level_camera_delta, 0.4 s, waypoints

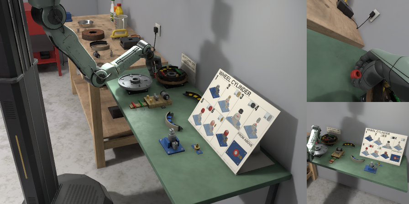R 19 826 1828, 19 98 1, 32 -7 94, 28, tips 20 32 149, 31 79 150, 8 79 150, -13 48 77. Base. Camera 1728, 1 49 87, 100 -2 0

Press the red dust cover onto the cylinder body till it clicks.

R500488500500500500484t501514496i499491498m500492497r500500495 B500500500
